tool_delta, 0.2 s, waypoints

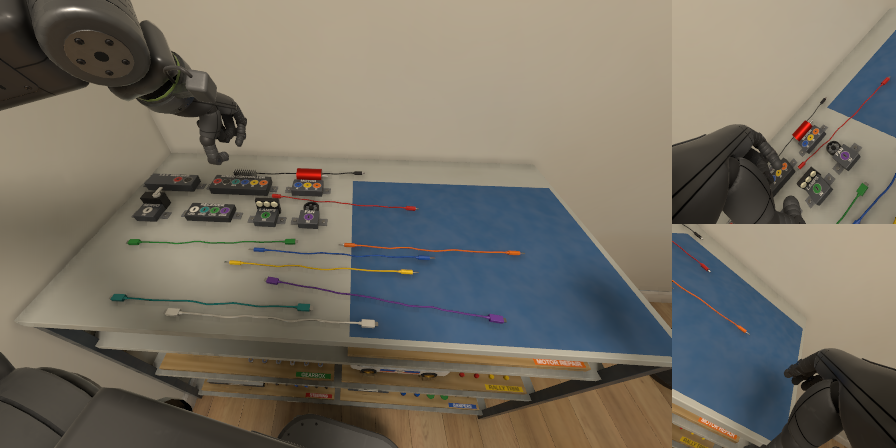R 475 309 106, 0 100 0, 23 -1 97, 81, tips 13 -10 103, 18 89 104, 3 90 105, -11 90 102, -24 88 86. L -161 213 350, 2 100 0, -23 0 -97, 18, tips 13 -18 90, 14 -61 92, 5 -36 63, -8 -33 56, -18 -33 51. Base. Head 14 47. Camera 472, 0 73 68, 100 0 0

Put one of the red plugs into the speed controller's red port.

R499500500500500499500t500500500i500500500r500500500 L578451545501508498502t500501500i500499500m500500500l500500500 B500500500
